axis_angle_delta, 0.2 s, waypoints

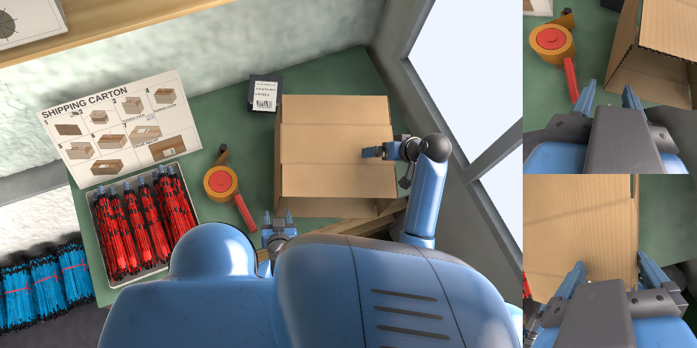R 591 -73 206, 22 42 -88, 36 -87 -33, 94. L 351 168 130, 74 22 -64, 32 -95 4, 50. Base. Camera -25 109 1416, 35 10 -93, 28 -96 0

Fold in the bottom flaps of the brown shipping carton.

right position: 0.0 0.0 -0.4; rotation: -1.00 0.00 0.02 0.6
left position: 0.9 -0.5 -0.3; rotation: 0.62 -0.51 -0.60 5.4
base: 0.0 0.0 0.0
